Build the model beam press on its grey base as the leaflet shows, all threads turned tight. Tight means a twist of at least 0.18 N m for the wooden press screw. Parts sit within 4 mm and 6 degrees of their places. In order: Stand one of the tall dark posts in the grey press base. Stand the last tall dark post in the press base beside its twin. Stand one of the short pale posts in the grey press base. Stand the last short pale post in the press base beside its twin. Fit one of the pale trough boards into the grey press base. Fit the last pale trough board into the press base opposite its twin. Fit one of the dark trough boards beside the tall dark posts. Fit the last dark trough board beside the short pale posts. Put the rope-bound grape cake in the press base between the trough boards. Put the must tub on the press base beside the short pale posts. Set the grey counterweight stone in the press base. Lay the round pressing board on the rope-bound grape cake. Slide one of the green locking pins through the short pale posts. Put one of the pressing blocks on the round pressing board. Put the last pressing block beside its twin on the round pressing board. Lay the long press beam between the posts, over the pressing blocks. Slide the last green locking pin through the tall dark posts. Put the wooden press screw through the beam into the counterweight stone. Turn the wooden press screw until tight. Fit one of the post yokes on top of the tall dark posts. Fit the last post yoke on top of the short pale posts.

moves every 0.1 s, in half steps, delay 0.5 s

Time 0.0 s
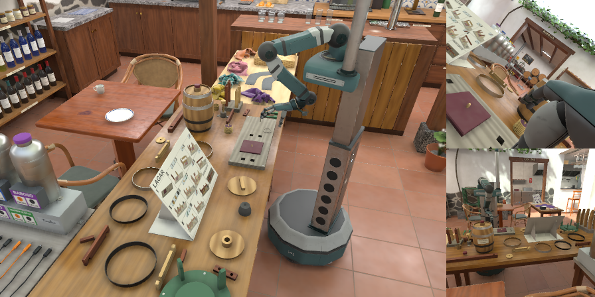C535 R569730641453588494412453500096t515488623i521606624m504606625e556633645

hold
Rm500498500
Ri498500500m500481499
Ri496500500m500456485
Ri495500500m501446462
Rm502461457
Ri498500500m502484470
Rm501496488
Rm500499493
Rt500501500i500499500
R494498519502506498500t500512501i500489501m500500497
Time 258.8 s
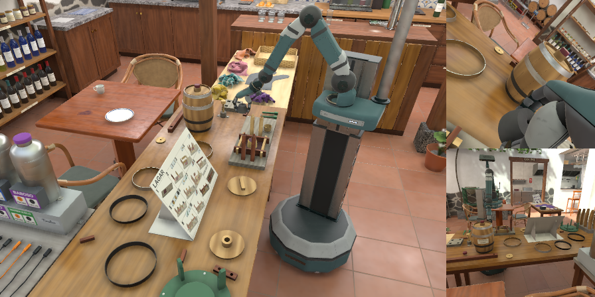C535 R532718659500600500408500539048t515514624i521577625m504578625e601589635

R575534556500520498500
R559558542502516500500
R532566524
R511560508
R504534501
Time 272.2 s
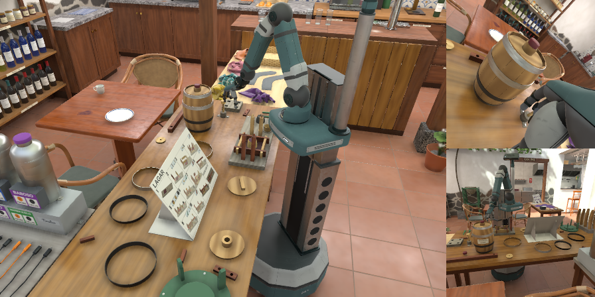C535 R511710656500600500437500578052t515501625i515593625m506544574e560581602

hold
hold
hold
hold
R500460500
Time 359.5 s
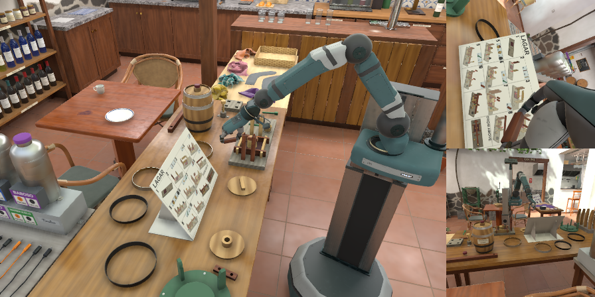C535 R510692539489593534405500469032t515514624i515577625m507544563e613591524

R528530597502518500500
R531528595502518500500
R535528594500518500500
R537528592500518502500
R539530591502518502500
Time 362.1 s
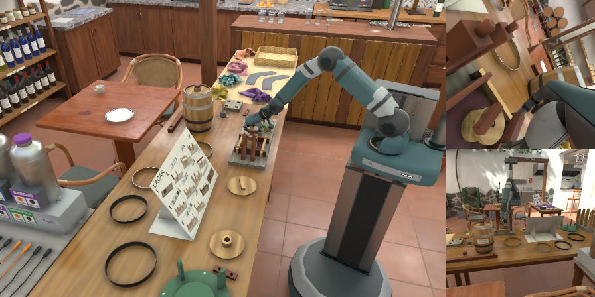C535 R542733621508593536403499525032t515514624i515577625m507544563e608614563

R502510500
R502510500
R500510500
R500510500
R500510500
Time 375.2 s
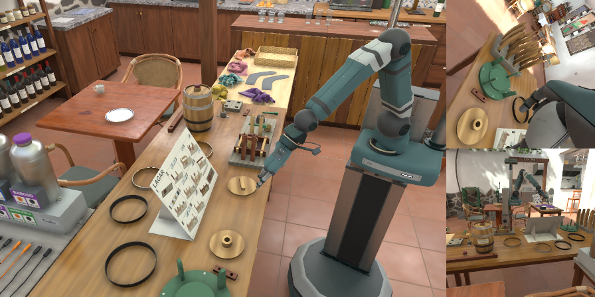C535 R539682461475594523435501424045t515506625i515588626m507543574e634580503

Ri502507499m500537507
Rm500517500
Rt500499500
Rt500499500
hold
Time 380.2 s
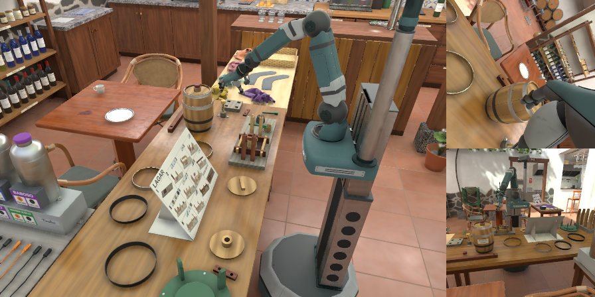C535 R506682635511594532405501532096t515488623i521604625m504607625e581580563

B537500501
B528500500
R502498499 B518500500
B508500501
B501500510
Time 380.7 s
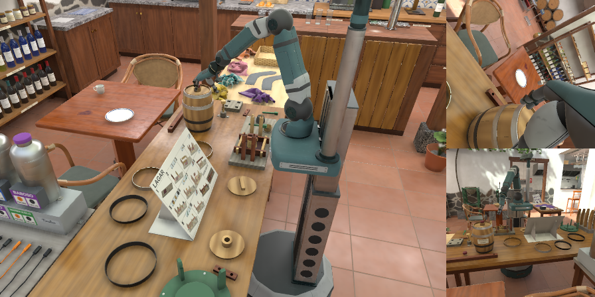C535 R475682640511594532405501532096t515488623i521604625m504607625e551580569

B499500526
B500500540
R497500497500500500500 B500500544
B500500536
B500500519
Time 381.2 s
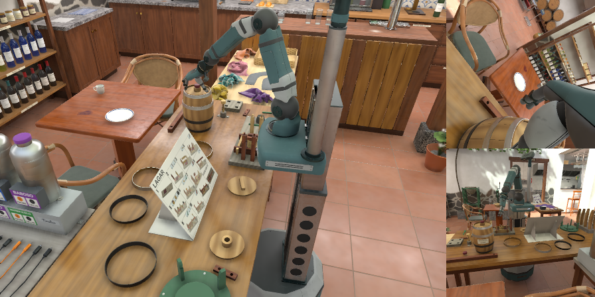C535 R466682640511594532405501531096t515488623i521604625m504607625e542580570

R503500503
hold
hold
hold
hold
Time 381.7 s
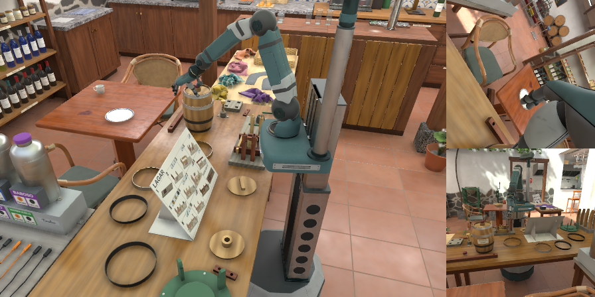C535 R455682624507594533402500518096t515488623i521604625m504607625e539580564

hold
R483530515t500509502i500491501m500490500
R468560530t500512502i500488501m500488500
R459578542t500513501m500489500
R457580543502500501500t500510500i500495498m500489500
R460578540t500509500i500494499m500488500
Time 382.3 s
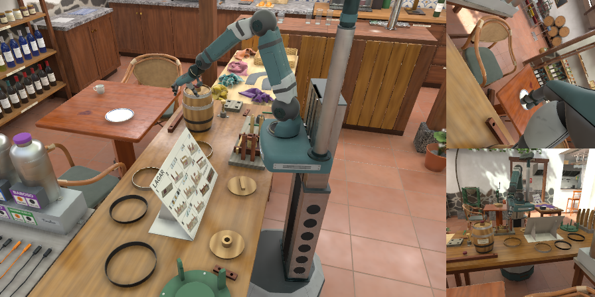C535 R455682625507594533402500519096t515488623i521604625m504607625e539580565

R460580540t500510500i500490500m500488500
R457580541502500501500t500509500i500489500m500495500
R457580541t500507500i500496500m500495500
R460580540502500501500t500502500i500497500
R459580542t500502500
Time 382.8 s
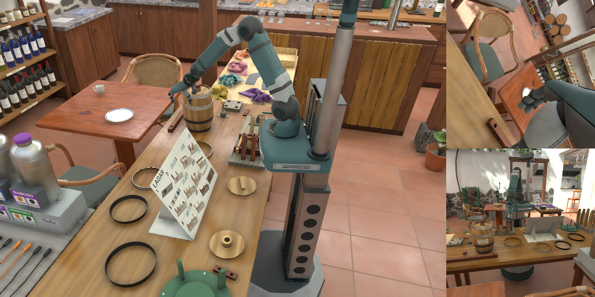C535 R446699634507594534402501519071t515504625i521590626m504590626e523592577

R458580543t500502499i500496499m500498499
R459578542503500503500i500499500m500499500
R462576541
R464574541502500501500
R469564535
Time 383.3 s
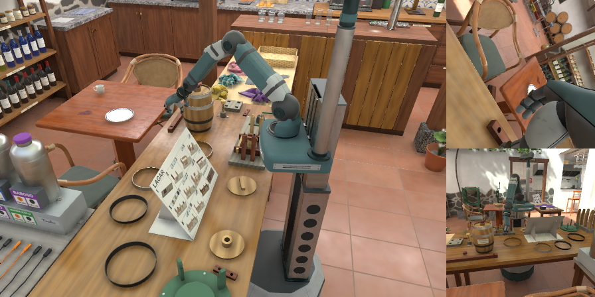C535 R435721645508594534402501520051t516514625i521580626m504579626e509612588

R476548527
R486524514501500503500
hold
hold
hold
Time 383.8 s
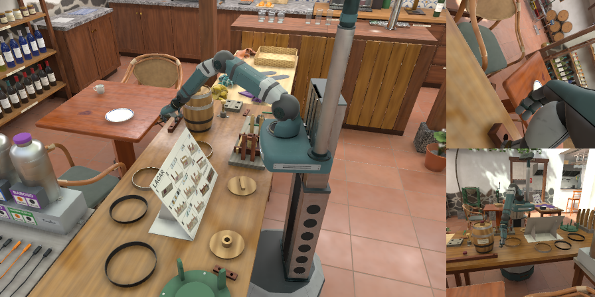C535 R424743657508593535402501520048t516516624i521578626m504578626e501635596

R505516526500502500500
R509532547502506501500
R506542537
R502542516
R501536503
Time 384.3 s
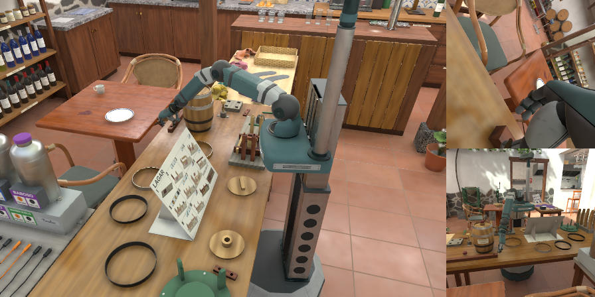C535 R422747659507593536402500520048t516516624i521578626m504578626e500640597

R502526501500500500500
R502514501
R500504500
hold
hold
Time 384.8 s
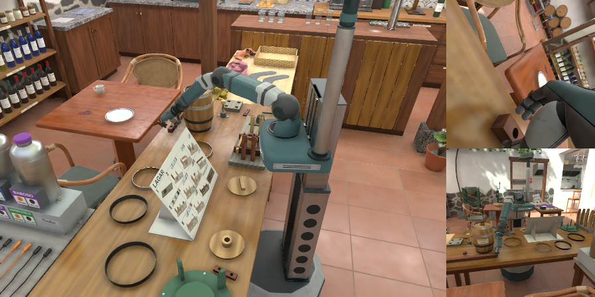C535 R423756666508593536403500523048t516516624i521578626m504578626e501652600

Rt500504501i500494500m500494500
hold
Rt500504500i500494500m500494500
Rt499505500i500494500m500494500
Rt499505500i500494500m500494500
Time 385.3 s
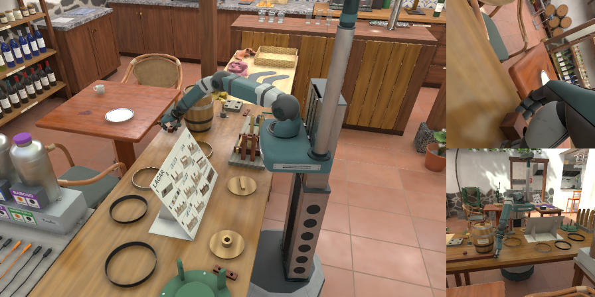C535 R423759666509593536403500523048t516516624i521578626m504578626e501653600

Rt500505500i500494500m500494500
Rt500505500i500494500m500494500
Rt500505500i500493500m500494500
Rt500502499i500498499m500499499
Rt501507498i500496498m500498498
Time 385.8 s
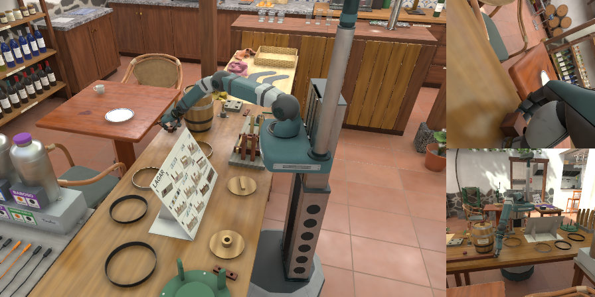C535 R423759666509593536403500523031t515523625i521568626m504568626e501653600

Rt501513497i500494498m500497498
Rt501514497i500492498
R499498497m500496499
R497498490
R494500478497500501500
R491498464496500500500
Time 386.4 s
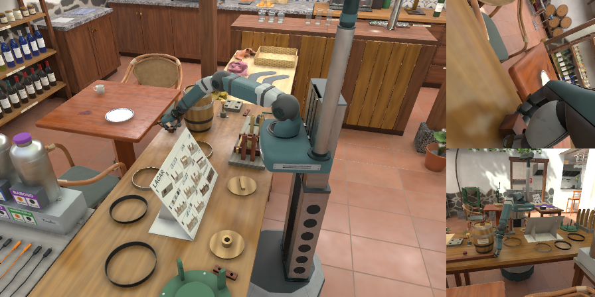C535 R423759666509593536403500523024t515526624i521564626m504565625e501653600

R489498452493500501500
R486500440493500501500
R483500430491500501500
R483498426490500503500
R483498426490500503500
R481498425490500503500
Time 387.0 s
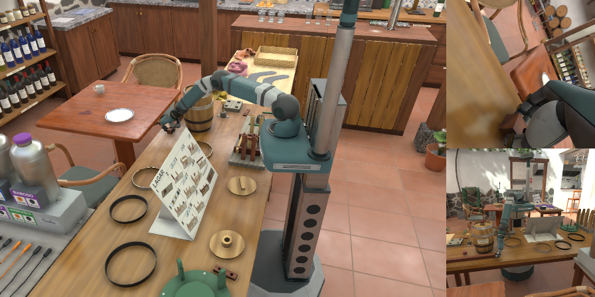C535 R422759661508594534403500523024t515526624i521564626m504565625e499650598

R481500425488500502500
R482498423488500502500
R484498424490500503500
R481500425490500503500
R481500425491500501500
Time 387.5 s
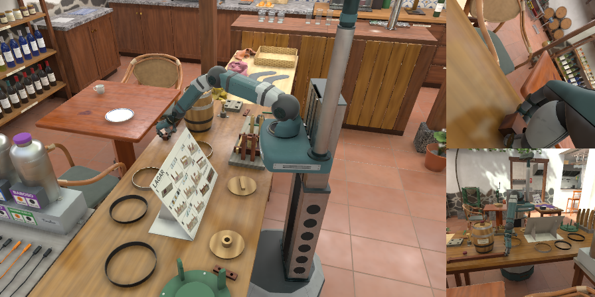C535 R417759642506596526403500523024t515526624i521564626m504565625e495644591

R481498425491500501500
R482498423490500503500
R482498423490500503500
R483500426490500503500
R485500437493500501500
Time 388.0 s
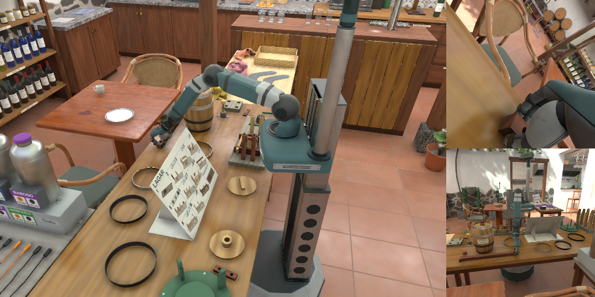C535 R413759621504598517403500523024t515526624i521564626m504565625e491640582

R487498452493500501500
R492498471
R496500488
R500500496
hold
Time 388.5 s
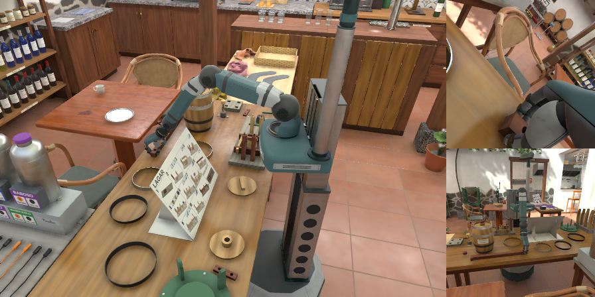C535 R408759601502600509403500523024t515526624i521564626m504565625e488638574

Rt501510498i499494498m500497499
Rt500503500i500498500m500499500
Rt500499500i500501500m500501500
Rt500497500i500503500m500503500
Rt500495500i500505500m500505500
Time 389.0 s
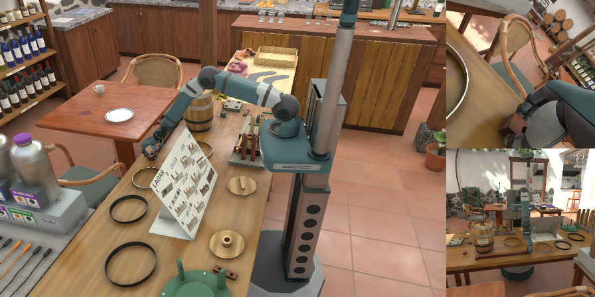C535 R407759596501600507403500523024t515526625i521564626m504565625e488638572

Rt500488500i500514500m500513500
Rt500492500i500512500
Rt500496499i500507499
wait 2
R500498500m501500500
R500482500
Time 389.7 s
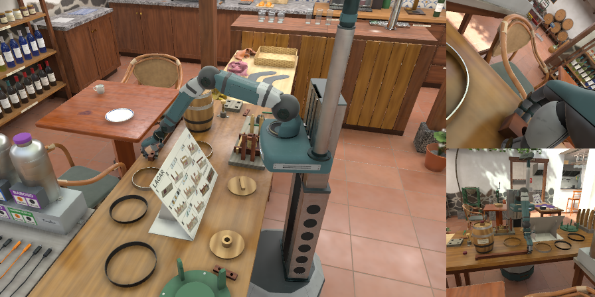C535 R407759596501600507403500523047t515515625i521577626m504577626e488638572

R500466504
R502458527503500499500
R507462552507500499500
R509476577509500499500
R514492592512500498500
R517498600514500497500
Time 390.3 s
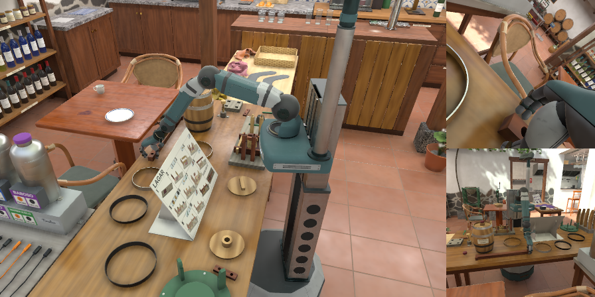C535 R407756596501600507403500523049t515515624i521578625m504579626e489635572

R521500602514500497500
R524500600512500496500
R528502600512500496500
R531502597512500496500
R532500591512500496500
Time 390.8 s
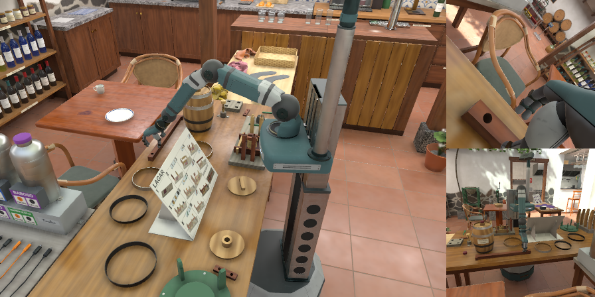C535 R409750615503599515403499523049t515515624i521578625m505579626e492634580

R529500577512500498500
R523500559509500499500
R514500534505500498500
hold
hold
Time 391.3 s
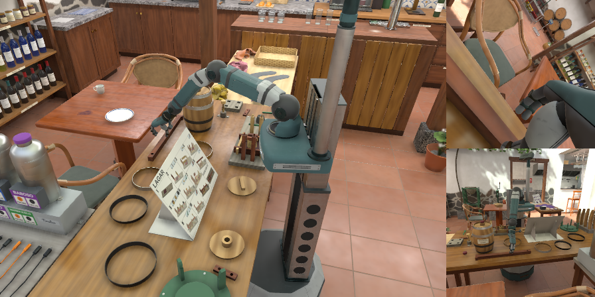C535 R416750642506596526403500523049t515515624i521578625m505579626e497638591

hold
R500516500
R501532498
R501536498
R498528499
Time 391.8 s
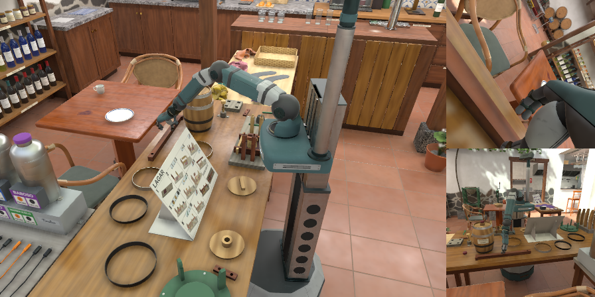C535 R420750652507595531403500523049t515515624i521578625m505579626e499640594

R501522498
R501516498
hold
hold
R500500500
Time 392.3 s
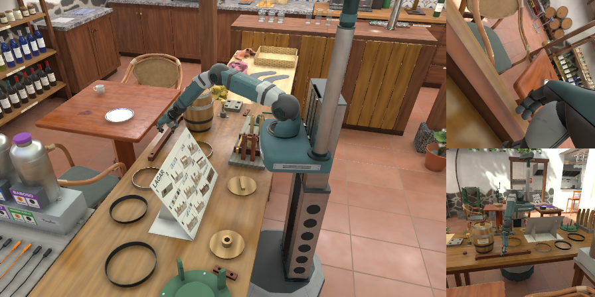C535 R420756652507595531403500523049t515515624i521578625m505579626e498645595

hold
Rt501506501i500493501m500494500
Rt501512501i501494501m499494502
Rt502519498i501487498m499487496
Rt503521497i501487497m500487496
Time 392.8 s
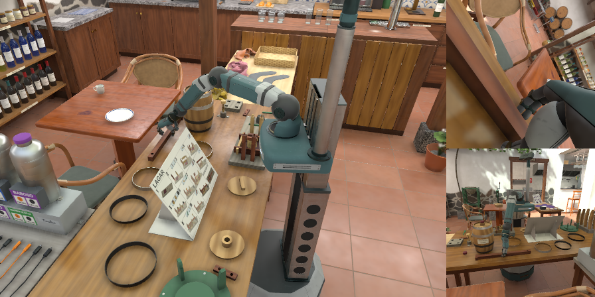C535 R420759652507595531403500523049t515515624i521578625m505579626e498647595

Rt503520495i500487496m501487495
Rt502521494i499487496m501488495
Rt501521494m500488495
Rt500522494
R500500500t499522493i499487496
hold
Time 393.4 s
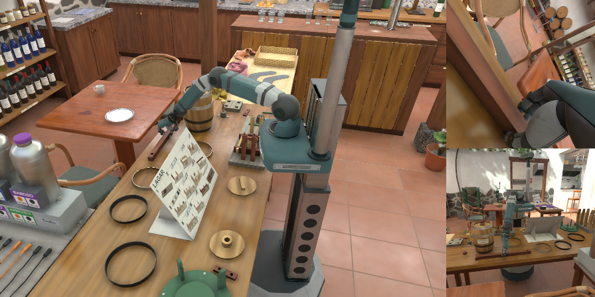C535 R420759652507595531403500523023t517529624i523568625m504568624e498647595

hold
R500488500
R500472500
R498452499
R501438498
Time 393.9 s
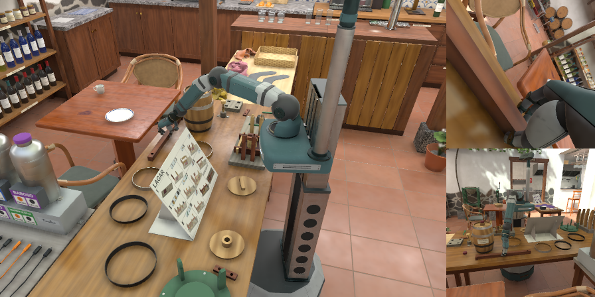C535 R420759652507595531403500523022t516529625i523567624m503566623e498647595

R500420500
R500406500
R500400500
R500400500
R500400500
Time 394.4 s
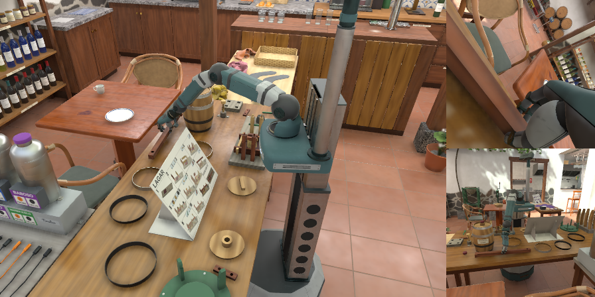C535 R420750652507595531403500523022t516529625i523566624m503566623e499639594

R500400500
R500400500
R500400500
R500400500
R500400500
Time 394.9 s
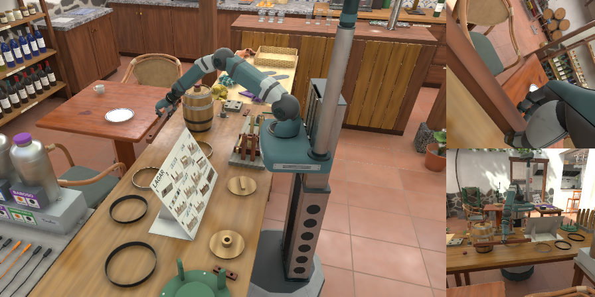C535 R420723652507595531403500523022t516529625i523566624m503566623e504621591

R500400500
R500402500
R500412500
R500428500
R500458500
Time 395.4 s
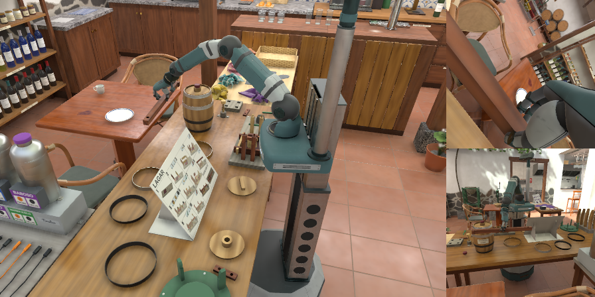C535 R420696652507595531403500523022t516529625i523566624m504566623e510608586

R500486500
hold
hold
hold
B499500505
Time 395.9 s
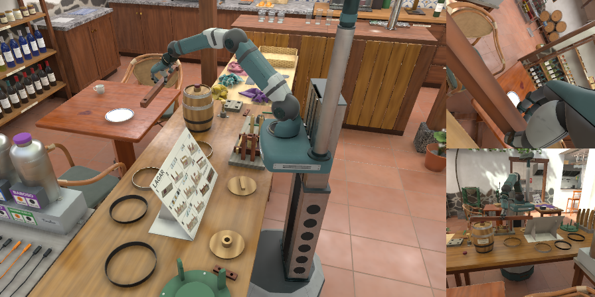C535 R420676652507595531403500523022t516529625i523566624m504566623e515602583

B496500515
B493500526
R502496496500500500500 B490500536
B488500545
R501498498 B485499553
R501498498 B483499561
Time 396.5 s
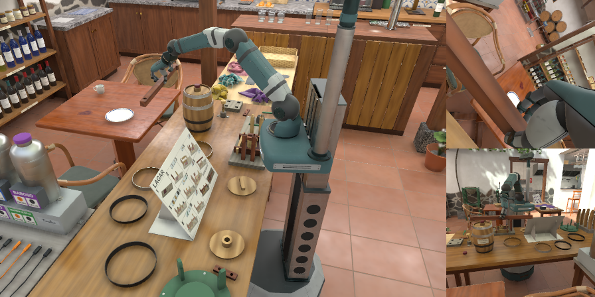C535 R419676650507595531402500522022t516529625i523566624m503566623e515602582

B482499567
R501496498 B481499572
B479498576
B478498578
R501498499 B478498578
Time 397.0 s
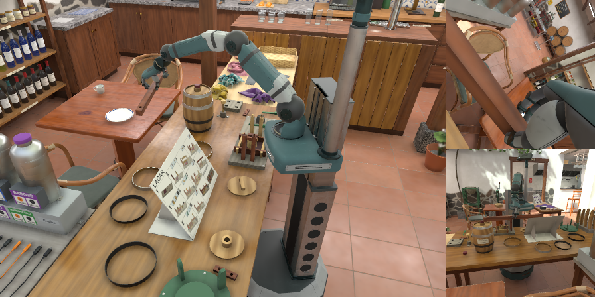C535 R411676622502595531400500505022t516529625i523566624m504566623e516602569

B479498577
B479498576
B480498573
B481499569
R501498502 B483499563
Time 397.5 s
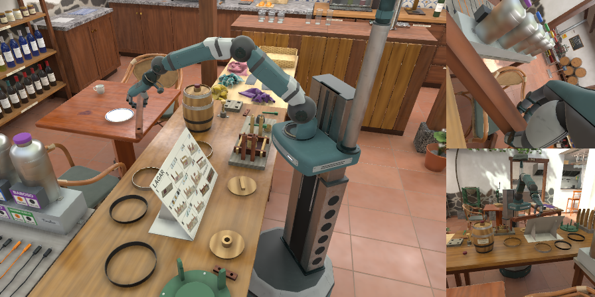C535 R407676572493595531403500477022t516529625i523566624m504566623e523602551

B484499556
B487499549
B489499539
R500498500 B492499530
B495499520
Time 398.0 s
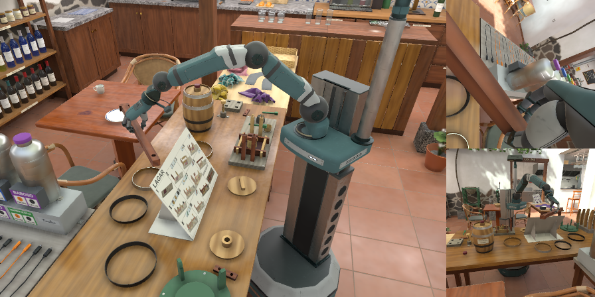C535 R417676524485595527413500451022t516529625i523566624m504566623e535602536

R499498502 B498500510
B493500503
B481500502
B466500502
B454500502
